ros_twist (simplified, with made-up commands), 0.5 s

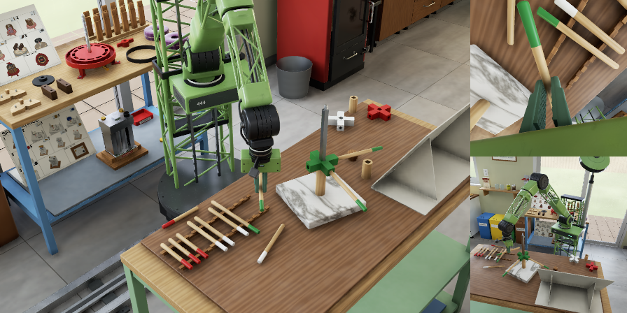R 896 -150 912, 0 -1 -100, -41 -91 1, 11. Base. Camera 2073 -717 1972, -75 31 -58, 41 91 -4

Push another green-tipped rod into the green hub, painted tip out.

twist: {linear: {x: 0.041, y: 0.019, z: 0.071}, angular: {x: 0.00, y: 0.00, z: -1.26}}
gripper: {position: 0.000}
cmd_vel: {linear: {x: 0.000, y: 0.000}, angular: {z: 0.000}}
